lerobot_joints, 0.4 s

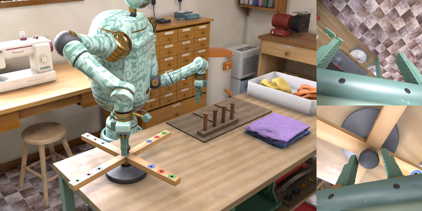R joints 49 114 -71 101 124 -71 171, 256 -625 903, -1 0 -100, 25 -97 0, 46. L joints 13 -6 23 112 53 -148 34, 377 339 735, 0 0 -100, 0 100 0, 110. Torso joints 289. Base. Camera 665 -1674 1552, -24 89 -40, 97 26 0
{"right_j1.pos": 49.3, "right_j2.pos": 113.9, "right_j3.pos": -71.3, "right_j4.pos": 100.8, "right_j5.pos": 124.2, "right_j6.pos": -70.5, "right_j7.pos": 171.3, "right_grip.pos": 42, "left_j1.pos": 13.3, "left_j2.pos": -6.0, "left_j3.pos": 23.5, "left_j4.pos": 111.7, "left_j5.pos": 52.7, "left_j6.pos": -148.2, "left_j7.pos": 34.2, "left_grip.pos": 100, "t1.pos": 288.6, "forward.pos": 0.0, "left.pos": 0.0, "turn_left.pos": 0.0}

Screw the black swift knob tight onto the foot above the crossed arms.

{"right_j1.pos": 52.7, "right_j2.pos": 113.5, "right_j3.pos": -73.2, "right_j4.pos": 100.4, "right_j5.pos": 124.0, "right_j6.pos": -72.1, "right_j7.pos": 148.1, "right_grip.pos": 42, "left_j1.pos": 13.3, "left_j2.pos": -6.0, "left_j3.pos": 23.5, "left_j4.pos": 111.7, "left_j5.pos": 52.7, "left_j6.pos": -148.3, "left_j7.pos": 34.2, "left_grip.pos": 100, "t1.pos": 288.6, "forward.pos": -0.1, "left.pos": 0.0, "turn_left.pos": 0.0}
